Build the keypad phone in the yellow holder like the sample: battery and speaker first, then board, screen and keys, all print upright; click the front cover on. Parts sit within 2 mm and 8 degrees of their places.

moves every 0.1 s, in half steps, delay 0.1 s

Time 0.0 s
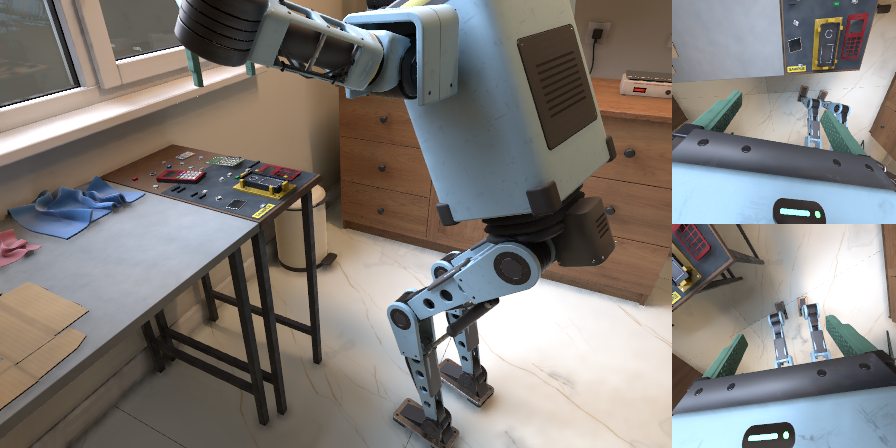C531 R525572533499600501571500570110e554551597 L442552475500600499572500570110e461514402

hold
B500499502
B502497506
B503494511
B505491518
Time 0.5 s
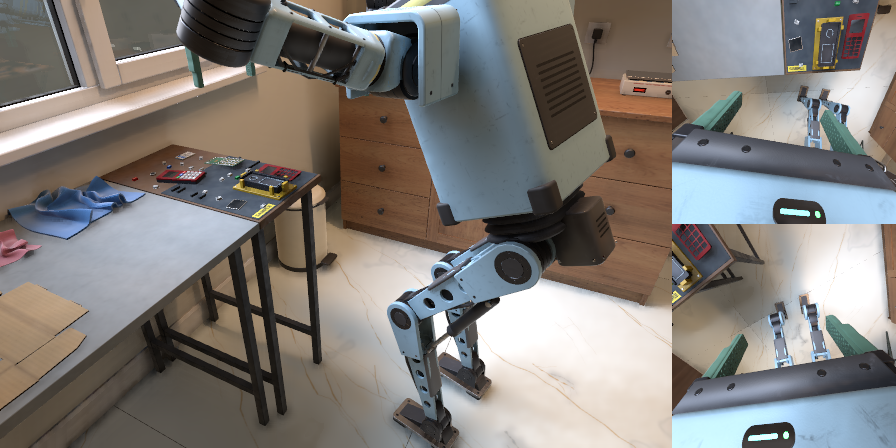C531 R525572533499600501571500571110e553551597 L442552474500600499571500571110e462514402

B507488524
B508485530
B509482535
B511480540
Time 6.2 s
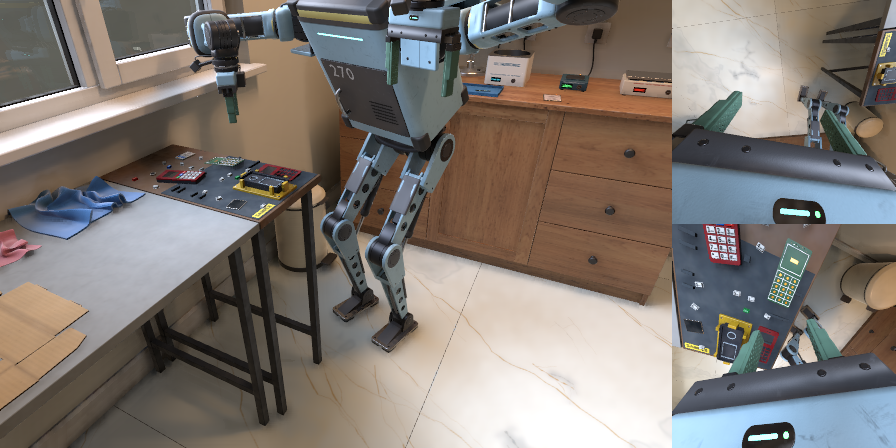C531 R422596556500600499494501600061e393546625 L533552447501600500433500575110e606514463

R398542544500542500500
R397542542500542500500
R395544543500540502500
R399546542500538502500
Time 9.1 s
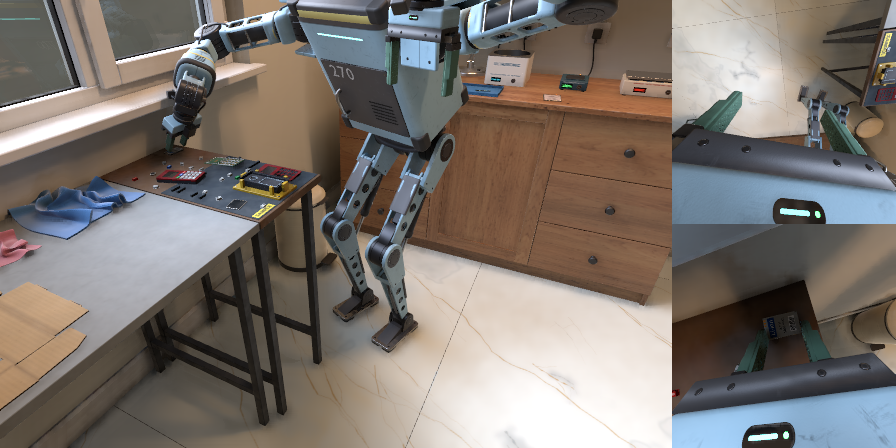C531 R367625584454583531555499583043e396557640 L533552447501600500433500575110e606514463

R496504501500500500497
R500510500
R502512500500500500497
R500510500
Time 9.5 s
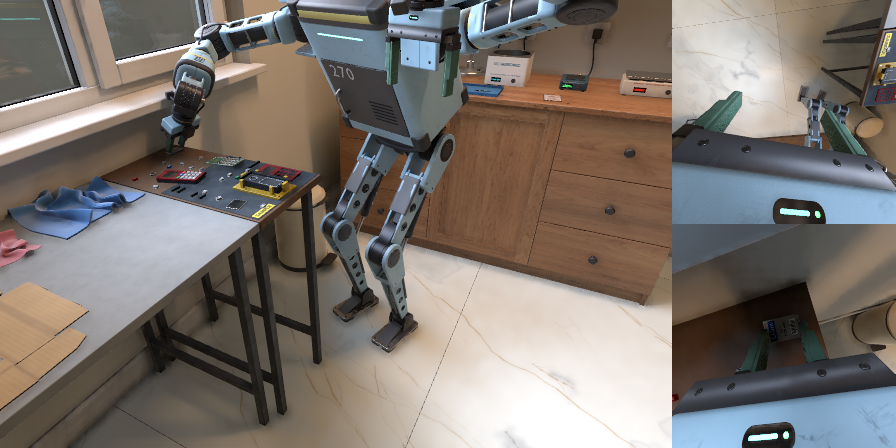C531 R366627584454583531555500583037e397557640 L533552447501600500433500575110e606514463

R500506500500500500497
hold
R506506500500500500497
R515504500
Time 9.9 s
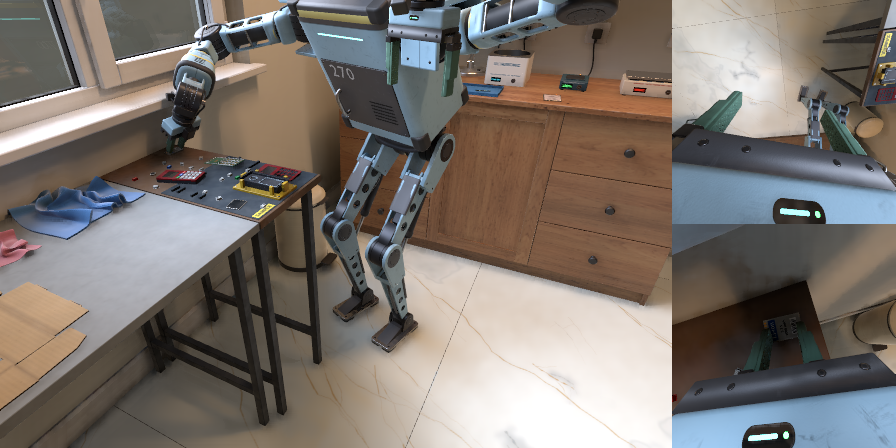C531 R366627584453583531556500583032e397558640 L533552447501600500433500575110e606514463

R527504500501500498497
R537504499
R547504499500500500497
R553504497
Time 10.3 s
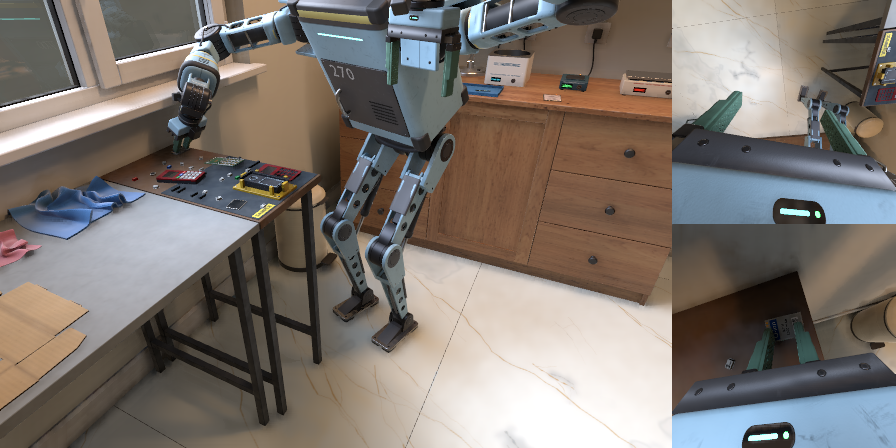C531 R372627584453583531556500583026e397558640 L533552447501600500433500575110e606514463

R555504497500500498497
R555504497
R555504499501500498497
R555504499
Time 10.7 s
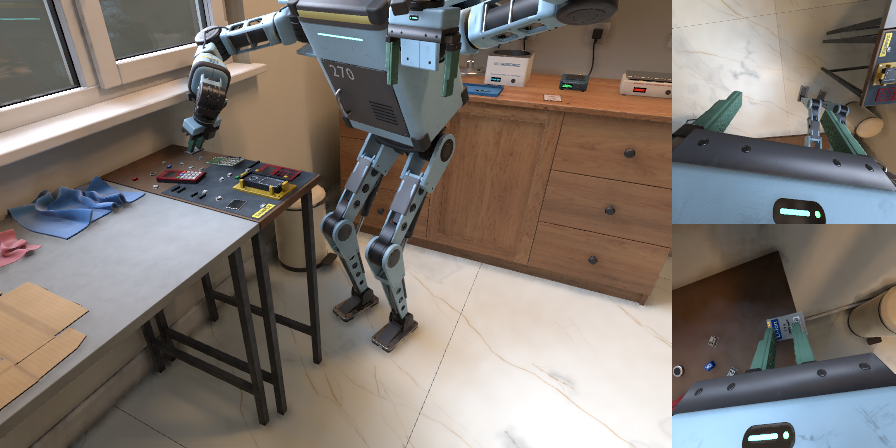C531 R383627583453583531555501583020e397560639 L533552447501600500433500575110e606514463

R549504498500500500497
R543504498
R533504498501500498497
R520504499
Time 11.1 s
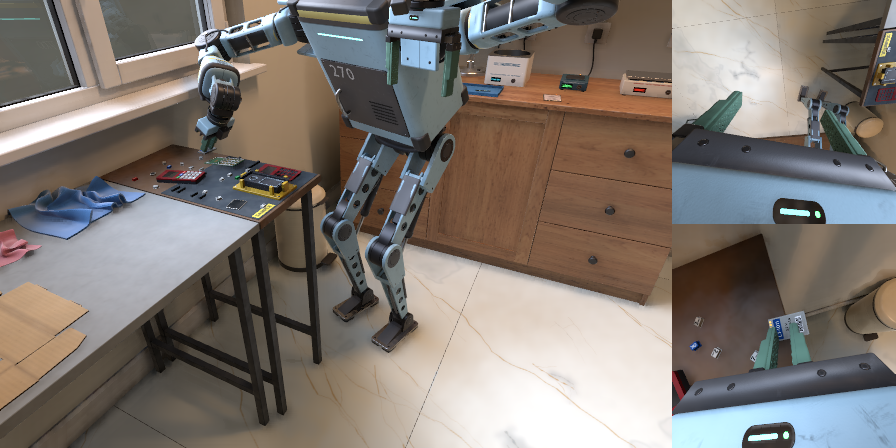C531 R393627582453583531555501583014e397562637 L533552447501600500433500575110e606514463

R511500501500500498497
R504496501
R500490500500500500497
R500486500e497488497
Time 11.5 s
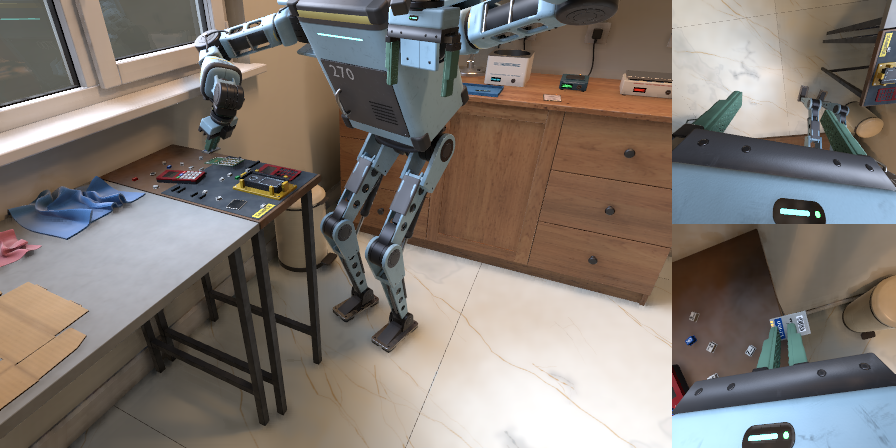C531 R395627582453583531555500583007e397562637 L533552447501600500433500575110e606514463

R500488500500500500497
R500490500
R500492500500500500506
R500494500
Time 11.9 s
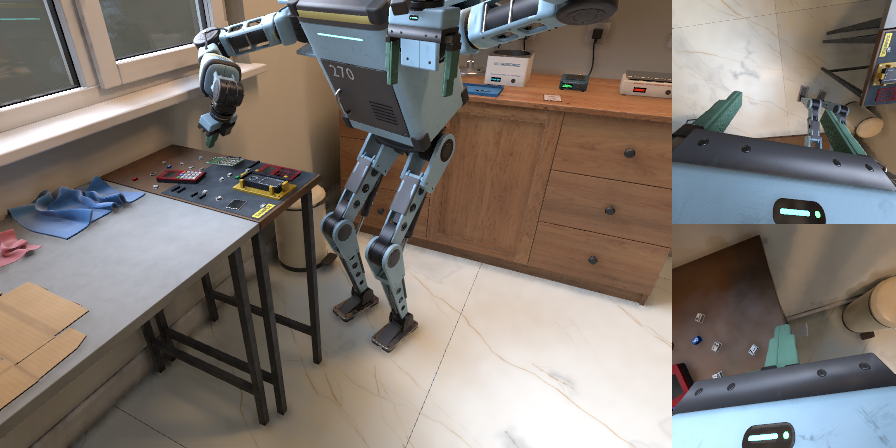C531 R395624582453583531555500583000e396560637 L533552447501600500433500575110e606514463

hold
R500498500
hold
hold
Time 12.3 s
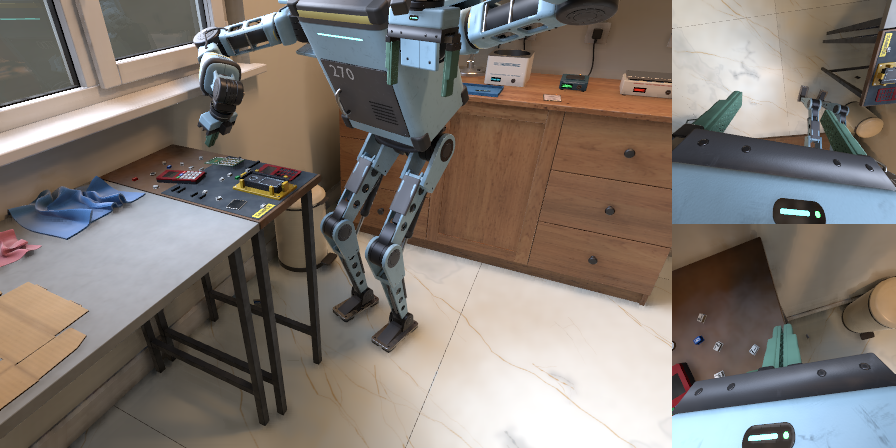C531 R395623582453583531555500583002e396560637 L533552447501600500433500575110e606514463

hold
hold
R496496501500500498540
R492492502499500494540
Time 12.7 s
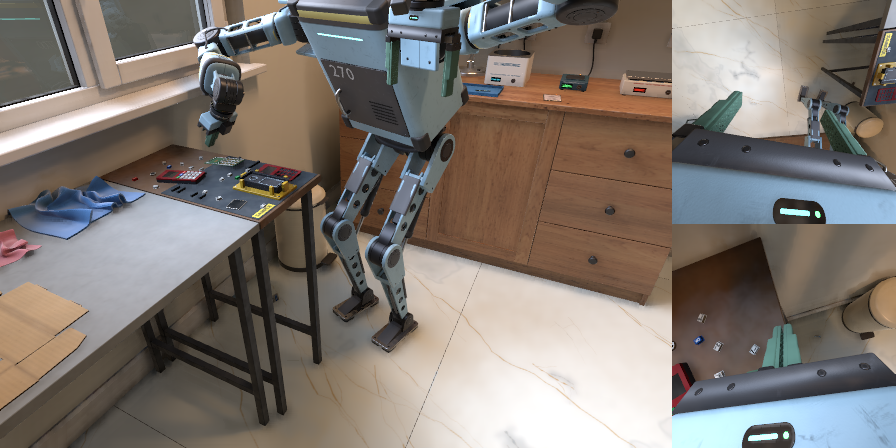C531 R395623582453583531555500584005e396560637 L533552447501600500433500575110e606514463

R494496501489500480540
R502502500477500465535
R505506497468500454500
R507506494465498449500
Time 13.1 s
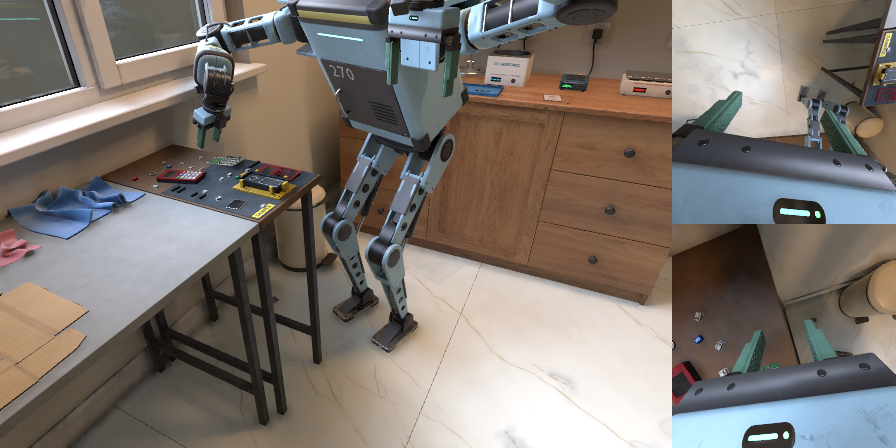C531 R394623582469593521555500584061e397557644 L533552447501600500433500575110e606514463

R507504494468498456500
R505502495477500467500
R501502498487500481500
R498504500494500491500
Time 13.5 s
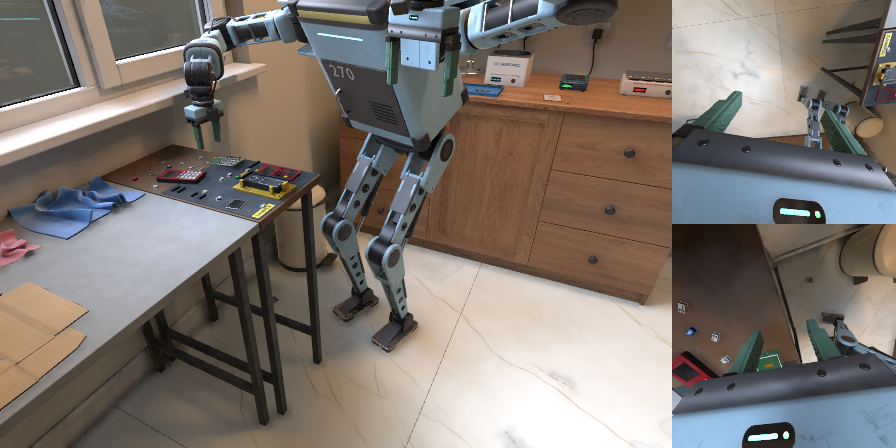C531 R395624581497600501554500584061e401554656 L533552447501600500433500575110e606514463

R498506500497500497500
R500506500
R500504500
hold
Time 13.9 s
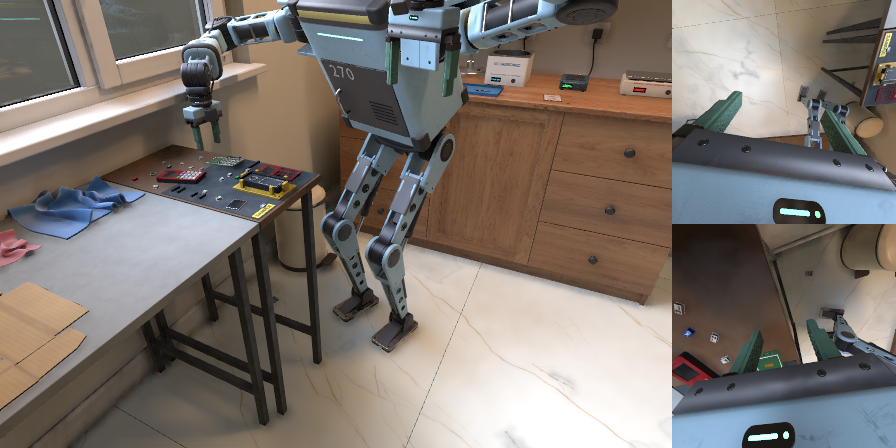C531 R395625581500600499554501584061e402554657 L533552447501600500433500575110e606514463

hold
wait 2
R500486500
R500468500
R500446500
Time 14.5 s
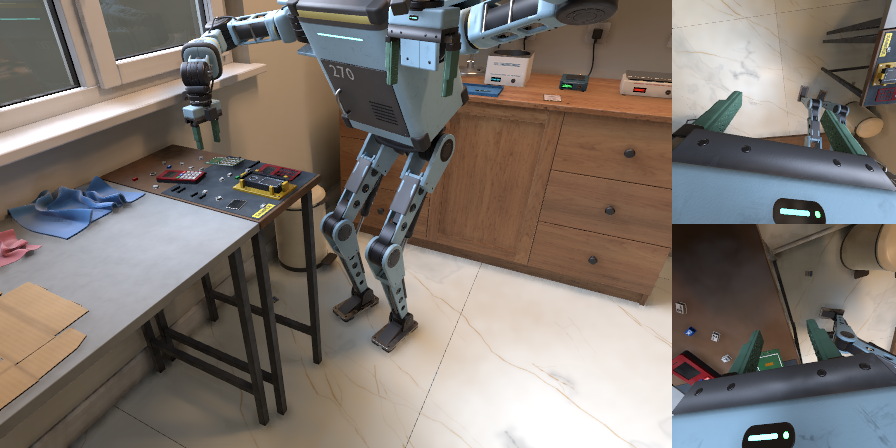C531 R395623581500600499554501584061e402553657 L533552447501600500433500575110e606514463

R500432500502500500500
R500438500
R500458500
R500480500
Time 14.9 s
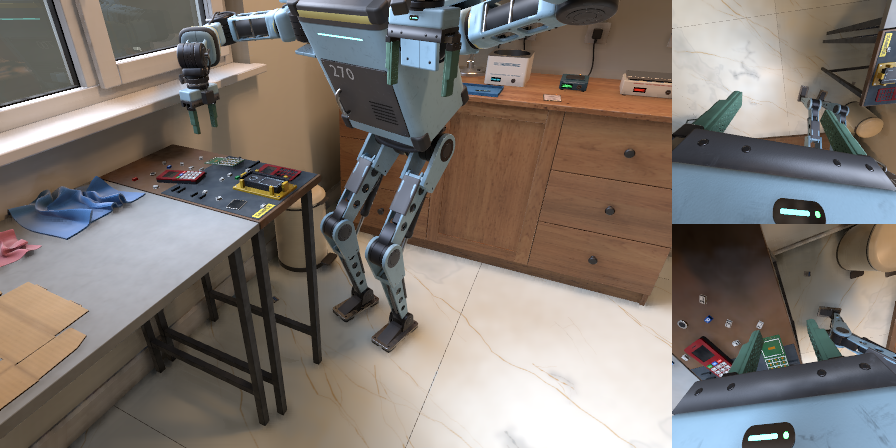C531 R395610581500600500554500584061e402550658 L533552447501600500433500575110e606514463

hold
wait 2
B499500503
B496501510
B491501522
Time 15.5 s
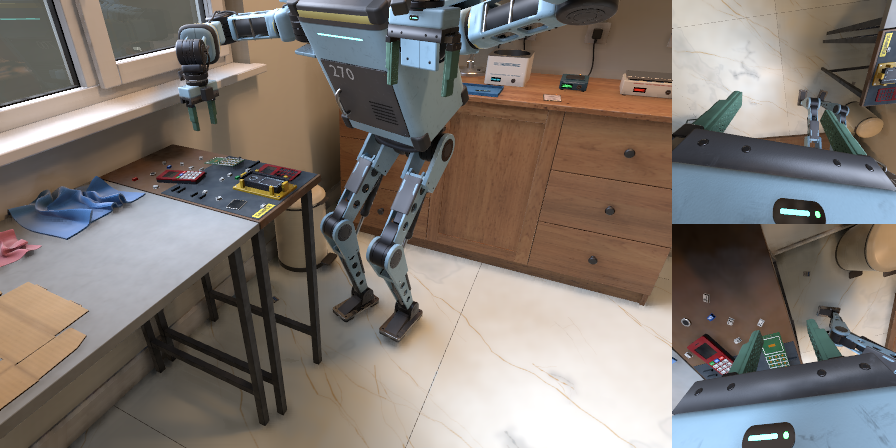C531 R395609581500600500554500584061e402549658 L533552447501600500433500574110e606514463

R502498500 B486501534
B482502545
B478502554
B475502562
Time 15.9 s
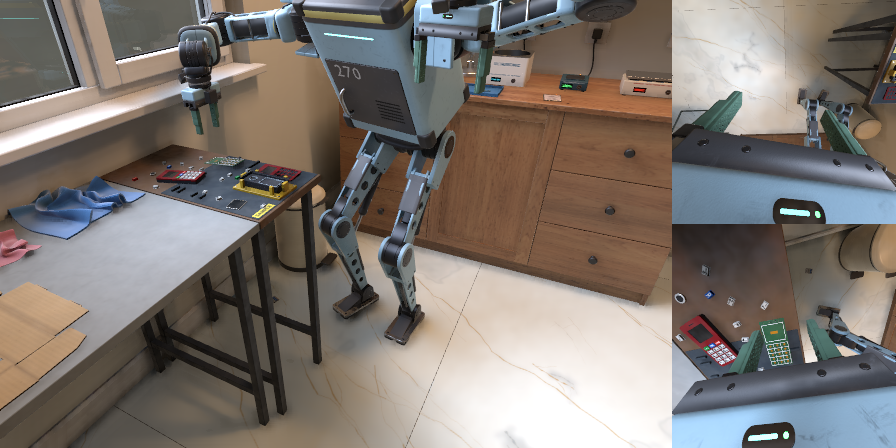C531 R400609572500600500546500589061e400550649 L550552451501600500427500568110e622514474

B472502569
B470502574
B469502578
B469502579
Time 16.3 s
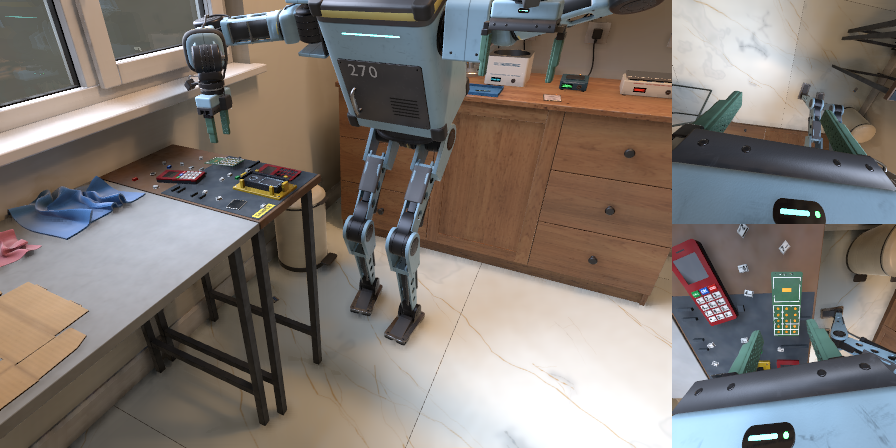C531 R415609553500600500527500596061e399550629 L586552465501600501414500552110e651514502

B469502578
B469502576
B471502573
B473502567
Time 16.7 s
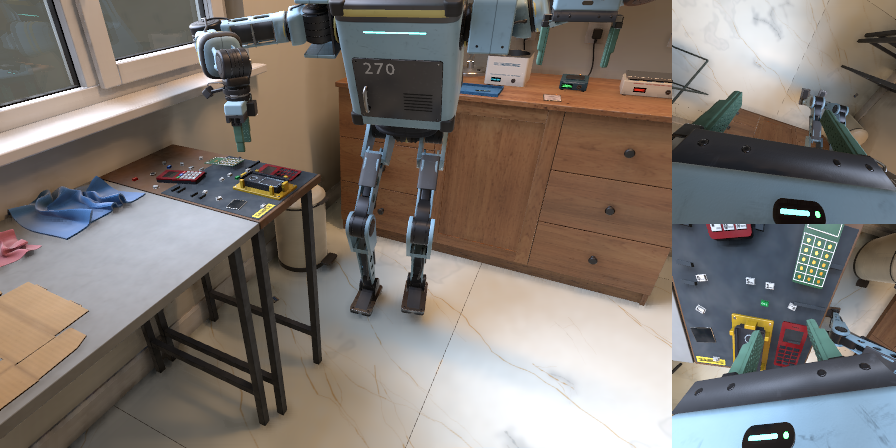C531 R436609536500600500504500600061e403550606 L622552490500600501405500531110e678514541

B476502559
B480502550
B484502541
B488501530
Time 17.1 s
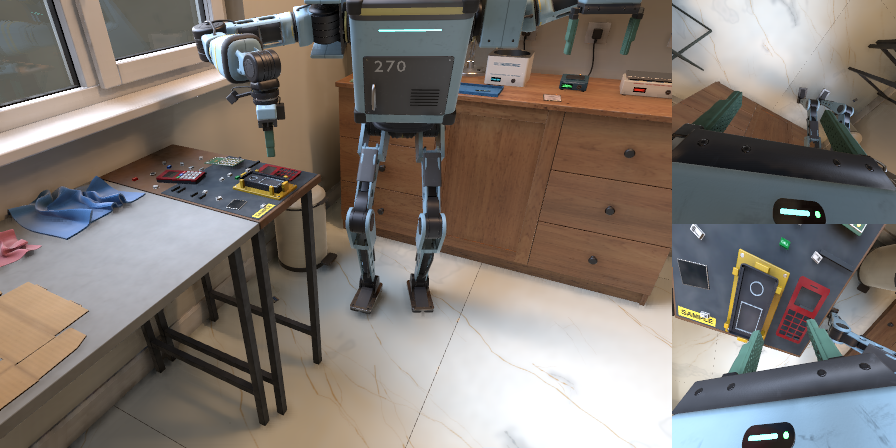C531 R454609526500600500486500599061e409550589 L646552515500600500401500513110e691514574

B493501518
B498501507
hold
hold
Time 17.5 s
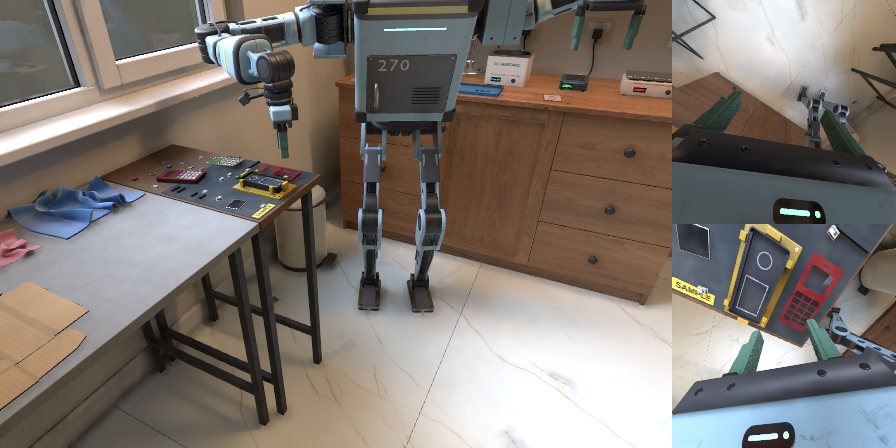C531 R461609524500600500479500598061e412550583 L653552524500600500400500507110e695514586

hold
hold
R514502507500502500500
R534504512500504500500
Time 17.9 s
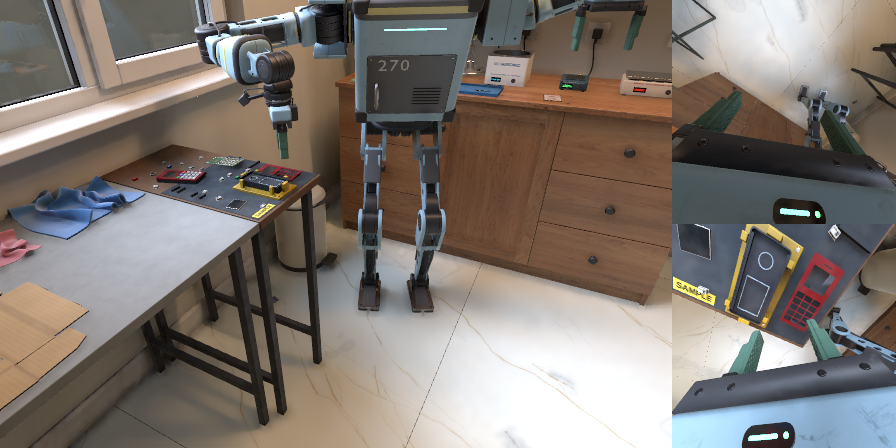C531 R461609523500600500480500598061e412550583 L653552524501600501400500507110e695514586

R560506524500506500500
R580506534500508500500
R597510540500512500500
R602514545500514500500
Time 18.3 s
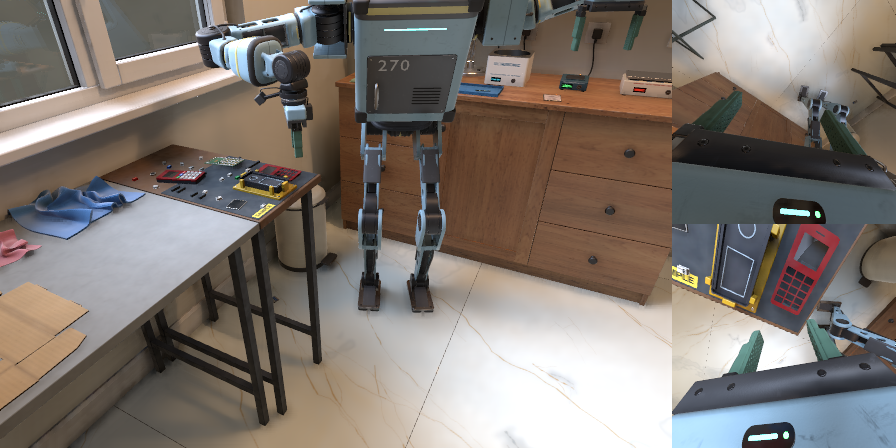C531 R473610528500600500484500599061e414552579 L653552524501600501400500507110e695514586

R601524549500514500500e536526437
R594536553500516500500e541536440
R579554559500516500500e538550455
R559572564502516500500e533560475
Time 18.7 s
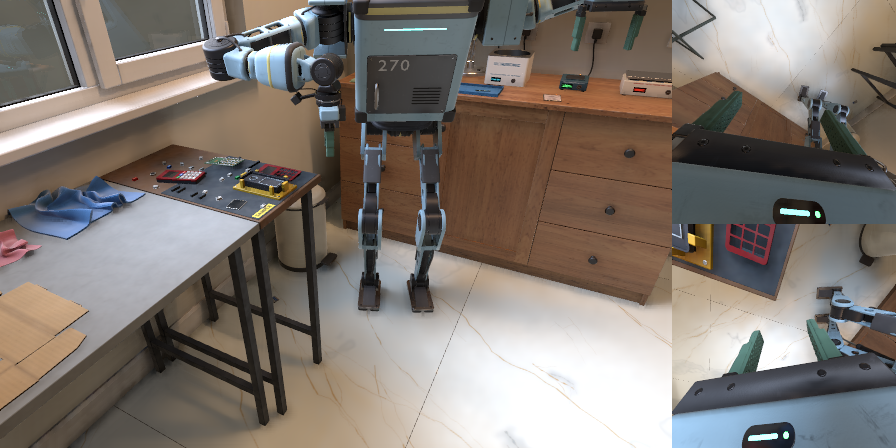C531 R494615538499600500495500600061e422558566 L653552524501600501400501507110e695514586

R538586561500518498500e522560499
R518596557500520498500
R501600555500520500500
R489600554500518500500
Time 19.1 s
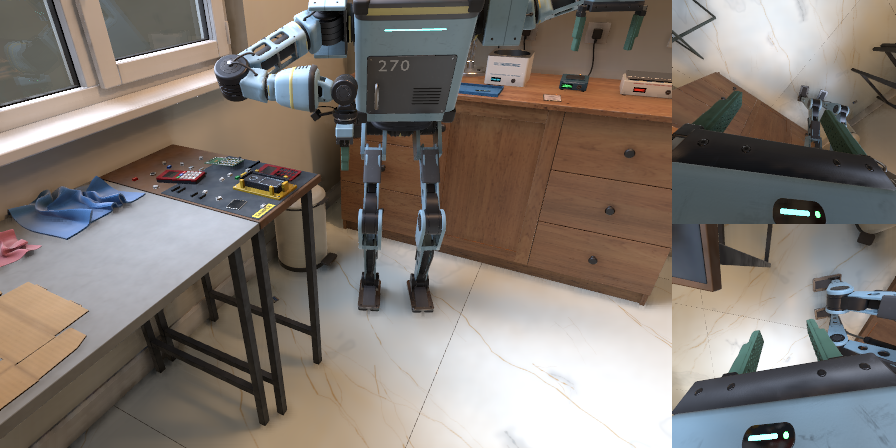C531 R503633551500600500508500600061e427571564 L653552524501600501400500507110e695514586

R477598555500518500500
R464596554500520500500
R451590553500520500500e476508560
R441584552500520500500e472496561
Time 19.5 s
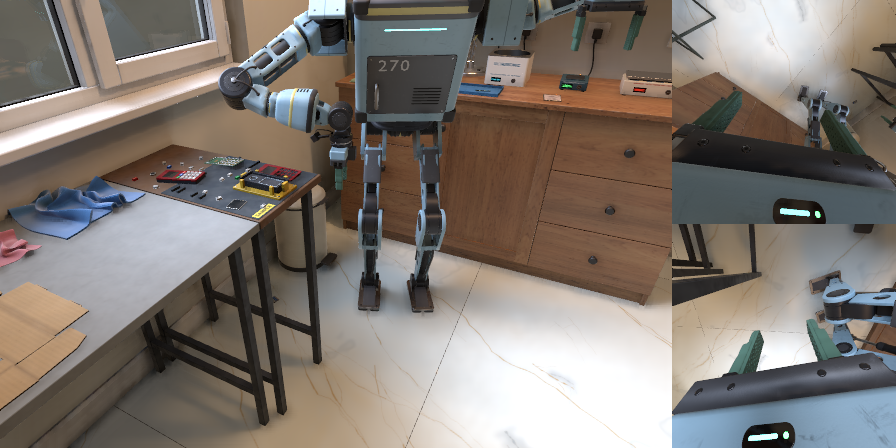C531 R498654563500600500523500597061e425580575 L653552524500600501400500507110e695514586

R430574548498520500500e468486564
R419568547498520500500e468478562
R415562548500520500500
R413560548500520500500
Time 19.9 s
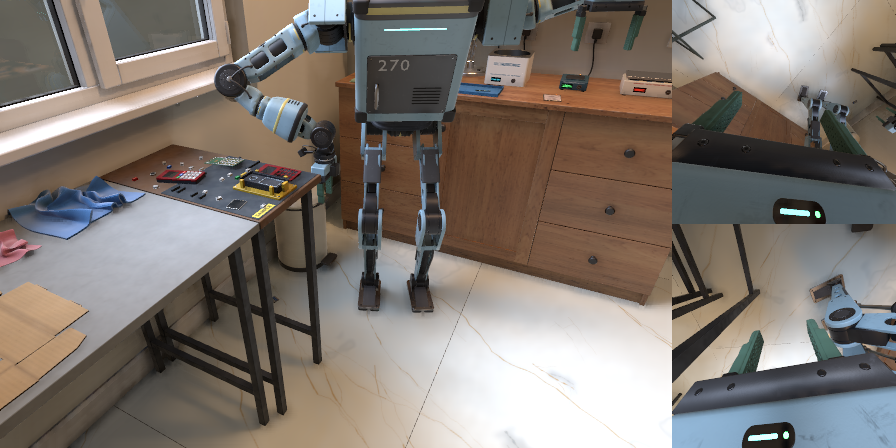C531 R484671573499600500537500593061e419578588 L653552524500600501400500507110e695514586

R416558550500520500500
R416558552500520500500
R417558556500518500500
R421556557500518500500
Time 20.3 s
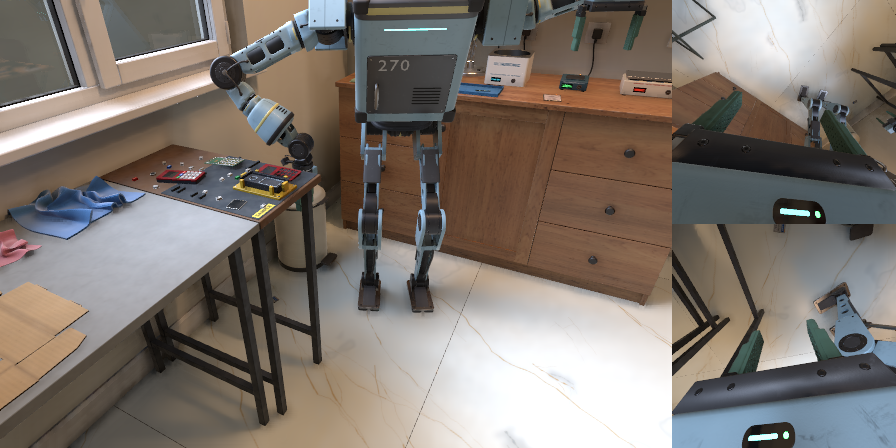C531 R466684584500600500551500586061e415573598 L653552524500600501400500507110e695514586

R432548550500516498500e497500536
R445540543500512498500e501506545
R450538539500510500500e504512550
R441544546500512502500e507514552
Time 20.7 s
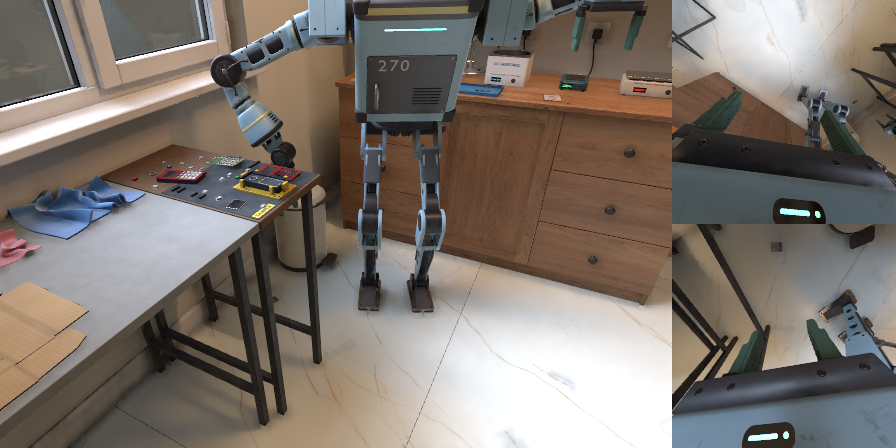C531 R451695594501600500560499580061e414573607 L653552524500600501400500507110e695514586

R430552557500514500500e511518551
R423554563500514500500e513522544
R422556561498514500500e517528537
R431552554498512500500e520532532
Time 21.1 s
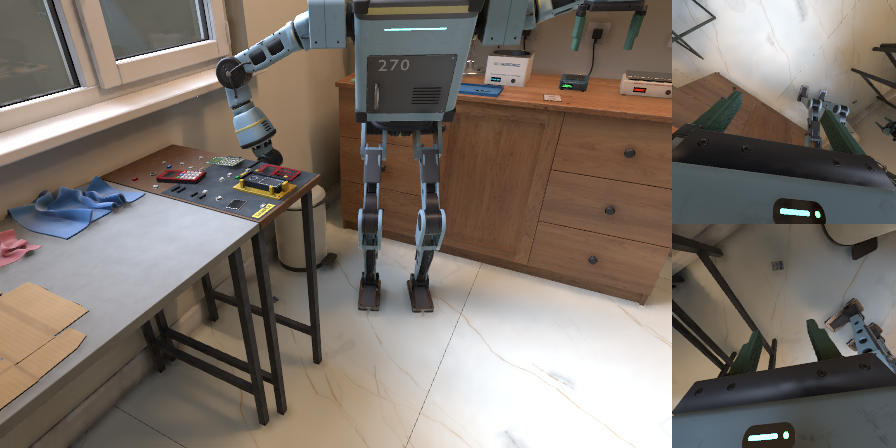C531 R437706606500600501568499573061e416577617 L653552524500600501400500507110e695514586

R439542546500510502500e521530526
R457530533500506502500e516524517
R472520521500504500500e510518508
R484512512
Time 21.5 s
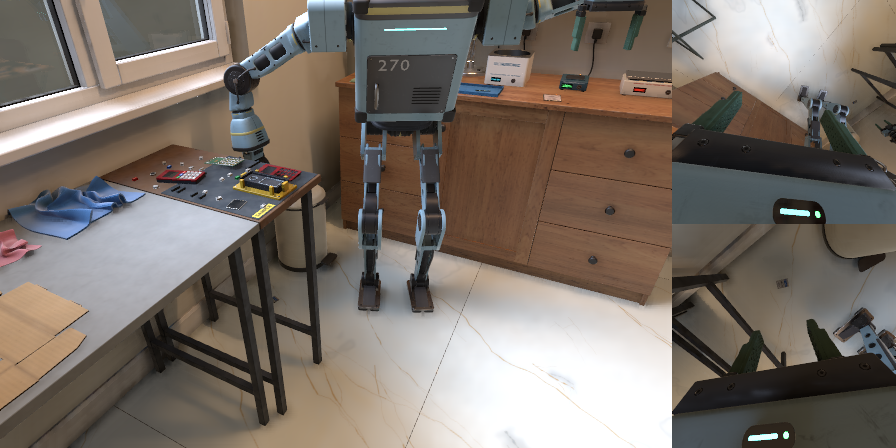C531 R424715615500600500573500568061e420583622 L653552524500600501400500507110e695514586

R489506507
hold
hold
hold
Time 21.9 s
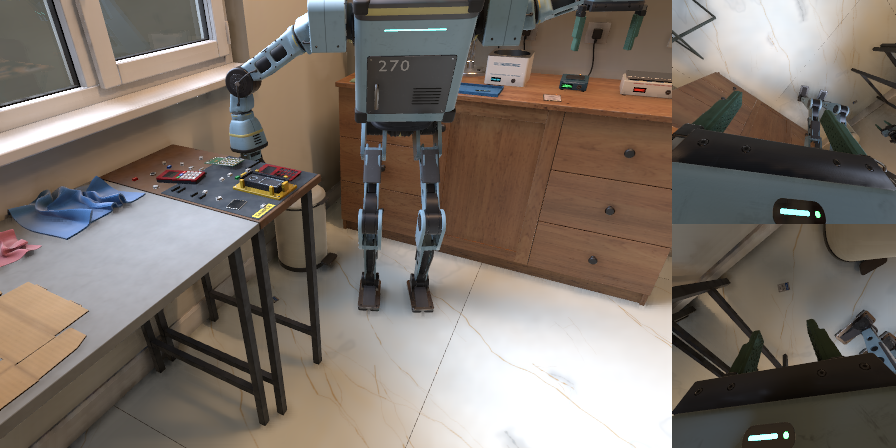C531 R421717617500600500574500567061e421585622 L653552524501600501400500507110e695514586

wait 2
R500502502 L500502500
R501508504e504508507 L500508500
R501518504e505518511 L500520500e498512500
R499528504e503528512 L500530500e498522500
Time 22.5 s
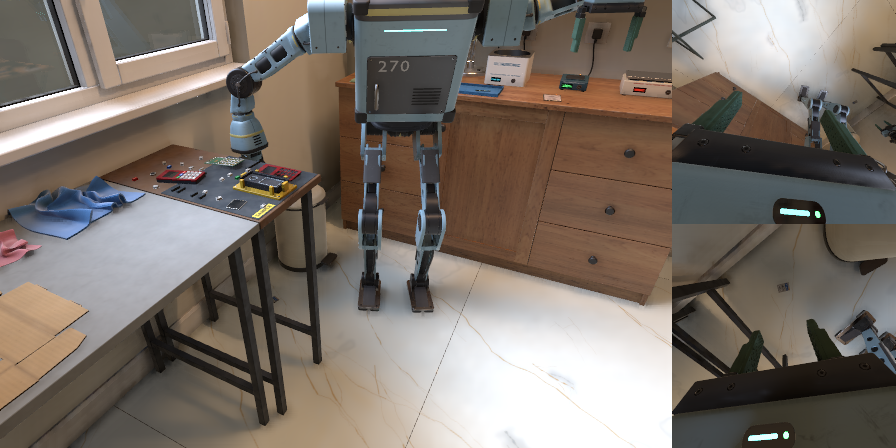C531 R422718618500600500574500567061e421586623 L653553524500600501400500507110e695515586

R499536502e502536510 L500538500e498532499
R498544500e505544505 L500544500502500500500e501542498
R500552500e509552502 L500552500e503546497
R500550498e508550500 L500550498e503548497
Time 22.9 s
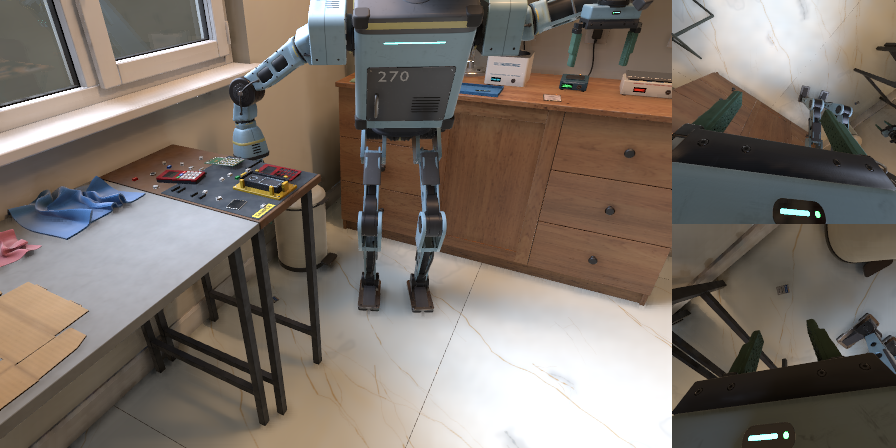C531 R421727618500600500574500567061e422593624 L653562524501600502400501507110e695521586

R500544500e505544503 L500544498e502546500
R498540499500500502500e503540503 L500540500e502544500
R500542500e503542503 L500540500e502546500
R502542500e502542501 L500542500e501548498
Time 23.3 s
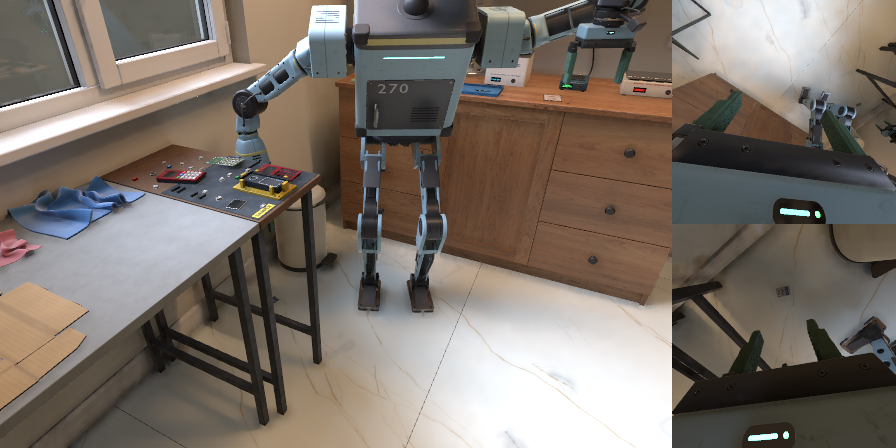C531 R421737618500600501574500567061e424604625 L653572523501600502400501507110e695531585

R502544500e502544501 L500544500e503550497
R500544498e504544501 L500544500e503550497
R500544500e506546500 L500546500e503550497
R500542500e504542501 L500542500e503546497
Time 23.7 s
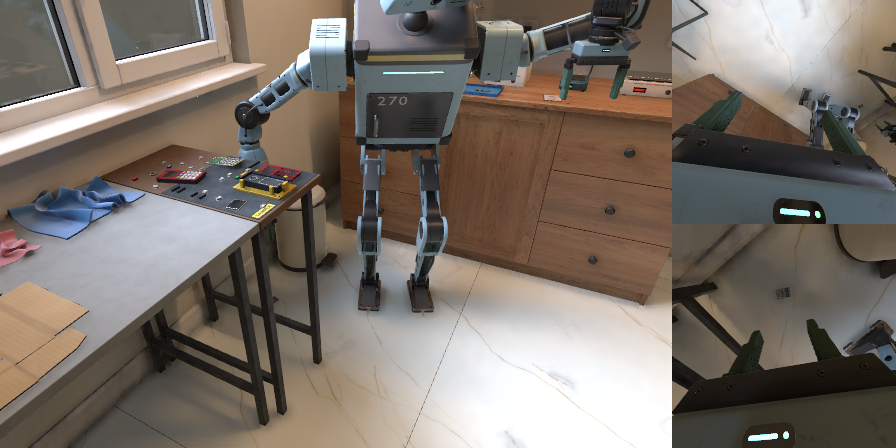C531 R422746618500600501574500567061e424613625 L653581523501600502400501507110e696542585

R498538499e502540501 L500538500e501546498
R498540500e502540501 L500540500e503548495
R500542500e504542499 L500542500e503552495
R500542498e504544499 L500542498e503552495
